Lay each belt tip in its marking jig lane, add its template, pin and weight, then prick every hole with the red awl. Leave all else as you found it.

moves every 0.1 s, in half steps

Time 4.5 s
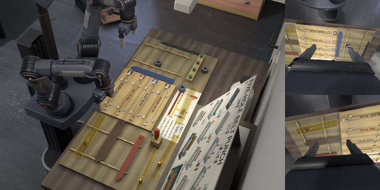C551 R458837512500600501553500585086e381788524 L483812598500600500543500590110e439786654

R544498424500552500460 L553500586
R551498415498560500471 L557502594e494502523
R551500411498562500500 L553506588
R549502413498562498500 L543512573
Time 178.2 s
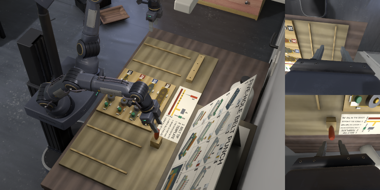C551 R518844485538592487535499594039e424804522 L516838654500600499543501590056e439787663

R500530498
R500548498
R498560498
R498552498
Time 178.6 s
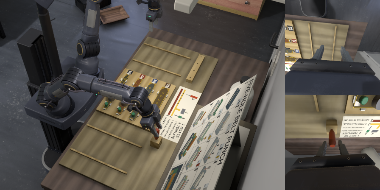C551 R519854484538591486535500594039e423804522 L516838654500600499543501590056e439787663

R498534500
R496520502
R496512502
hold
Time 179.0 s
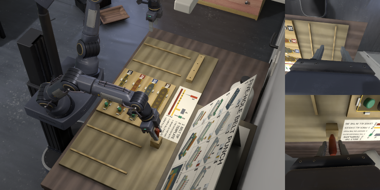C551 R519860484539591486535500594039e423804521 L516838654500600499543501590056e439787663

R498500500
R498500500498498500477
hold
R498498502500500500500
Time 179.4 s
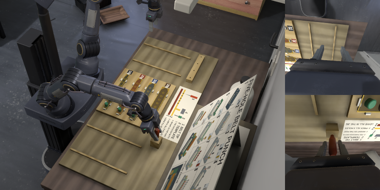C551 R519860484539591485534501594031e423804521 L516838654500600499543501590056e439787663

hold
hold
hold
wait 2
R496484500
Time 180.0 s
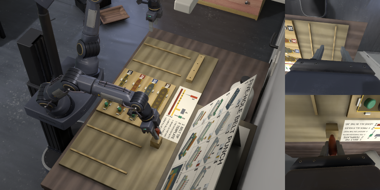C551 R519860484538591486534500594023e423804521 L516838654500600499543501590056e439787663

R496466500
R498440502
R496424504
R489430511
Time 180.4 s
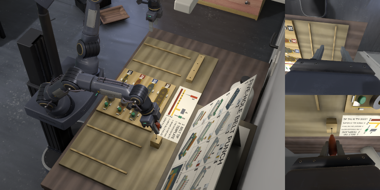C551 R518847485539591486534500594023e423804522 L516838654500600499543501590056e439787663

R481450524
R462472552
R443488581e430444539
R432494598
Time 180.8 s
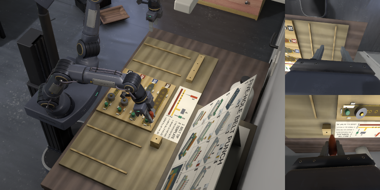C551 R512842495539591485534500594023e414796527 L516838654500600500543501590056e439787663

R427498605
R427502607
R427502605
R427500607
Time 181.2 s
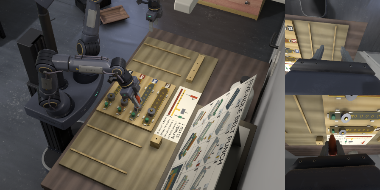C551 R496842518539591485534501594023e395787533 L516838654500600499543501590056e439787663

R429500607
R429502607
R427504607
R427510603
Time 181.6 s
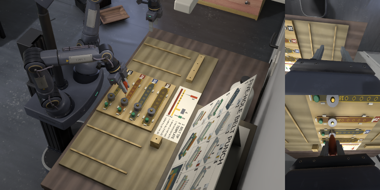C551 R479843544539591485534500594023e381786534 L516838654500600499543501590056e439787663

R429520601
R441532588
R455542568
R472542541
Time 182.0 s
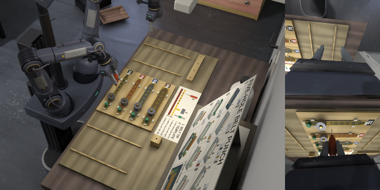C551 R468851561539591485534501594023e376785534 L516838654500600499543501590056e439787663

R484532516
R494516503
hold
R498500500
hold
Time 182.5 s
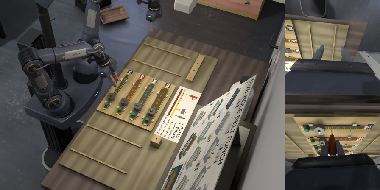C551 R467854562538591486534500594023e377785534 L516838654500600499543501590056e439787663

hold
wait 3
R498504500500500498500
R498510498
R498516498
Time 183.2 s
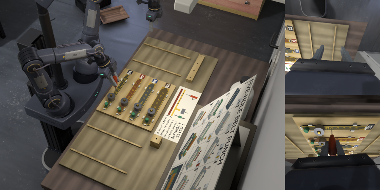C551 R467856562539591486534500594023e377785534 L516838654500600499543501590056e439787663

R496516500
R496498500
R498486502
R506480517
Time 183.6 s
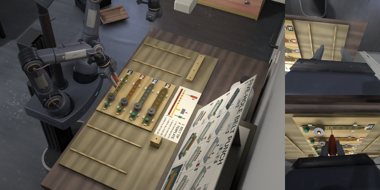C551 R467854562539591486534500594023e377785534 L516838654500600499543501590056e439787663

R511486531 L496498500
R511496529
R506502519
R501508508
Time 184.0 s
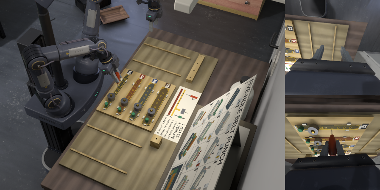C551 R470854568539591485534500594023e381785537 L516839654500600499543501590056e439787663

R498510502
R498514500
R498514500
R496498500
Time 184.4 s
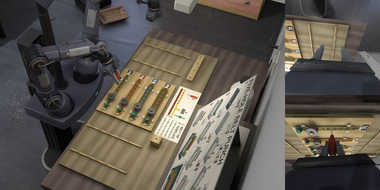C551 R470856568539591485534500594023e381785538 L516838654500600499543501590056e439787663

R498486502
R505480515
R511486529
R511496529
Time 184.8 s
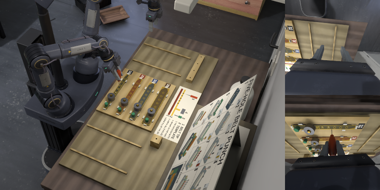C551 R472854572539591486534500594023e383785539 L516838654500600499543501590056e439787663

R508502521
R501508508
R498510502
R496514498
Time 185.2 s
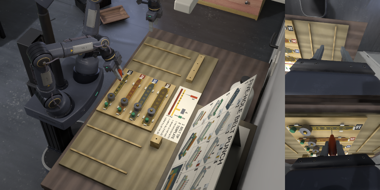C551 R473856574539591486534500594023e385784541 L516838654500600499543501590056e439787663

R496514498
R496498500
R498486502
R507480515
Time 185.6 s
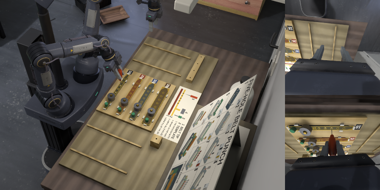C551 R473855574539591486534500594023e385784541 L516839654500600499543501590056e439787663

R511486529
R511494529
R506502519
R501508508
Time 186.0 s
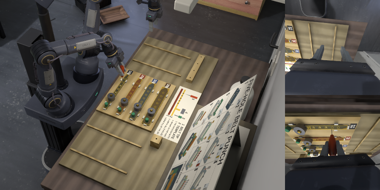C551 R475854579539591485534500594023e389784545 L516839654500600499543501590056e439787663

R498510502
R496514500
R496514500
R498498500
